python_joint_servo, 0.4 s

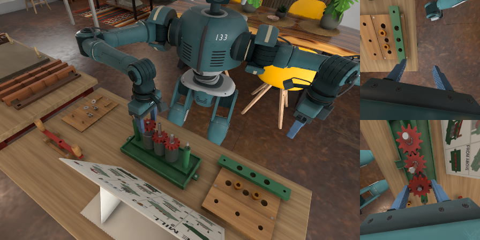R joints 94 29 -87 100 -86 94 -9, 446 -82 969, 0 0 -100, 99 -17 0, 56. L joints 96 90 -74 125 102 -107 -78, 310 386 1027, 1 0 -100, -91 41 -1, 68. Torso joints 357. Base. Camera 846 181 1475, -66 -24 -72, -38 92 5
right.servo_j([1.635, 0.498, -1.510, 1.739, -1.500, 1.647, -0.158])
right.gripper.move(0.056)
left.servo_j([1.669, 1.578, -1.291, 2.175, 1.787, -1.868, -1.365])
left.gripper.move(0.068)
torso.move(0.357)
base.move(0.000, 0.000, 0.000)

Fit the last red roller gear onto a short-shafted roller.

right.servo_j([1.618, 0.502, -1.521, 1.747, -1.517, 1.631, -0.155])
right.gripper.move(0.046)
